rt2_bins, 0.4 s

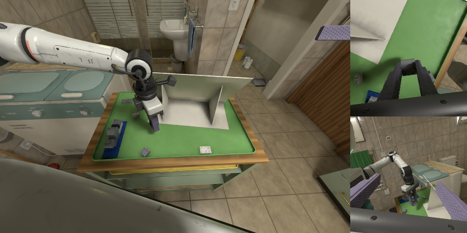R 436 -208 448, -3 100 -7, 94 1 -34, 128. L 400 179 97, 0 0 -100, -71 -70 0, 31. Base. Head 15 50. Camera 144 19 498, 62 17 -77, 26 -97 0

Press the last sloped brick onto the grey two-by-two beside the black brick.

0 128 129 128 128 128 128 0 128 129 128 128 128 130 255 128 128 162 128 128
